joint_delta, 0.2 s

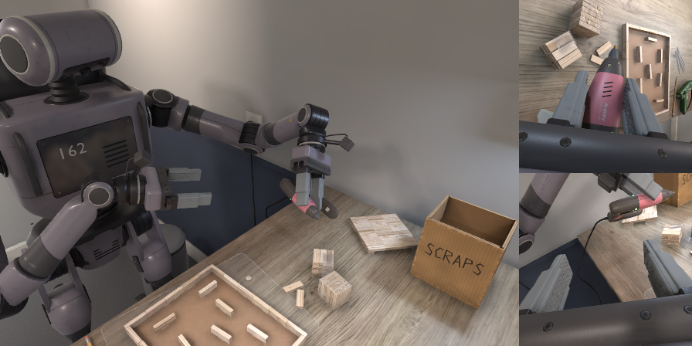R joints 44 10 -49 119 -139 53 17, 409 117 197, 38 90 -19, 90 -41 -12, 82. L joints 61 41 -28 78 -99 85 18, 595 279 161, 42 -56 -71, -17 -82 54, 40. Torso joints 382. Camera 968 -277 612, -60 63 -49, 72 69 0

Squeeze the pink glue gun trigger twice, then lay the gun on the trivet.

R500500500500501500500500 L532496461415436471406490
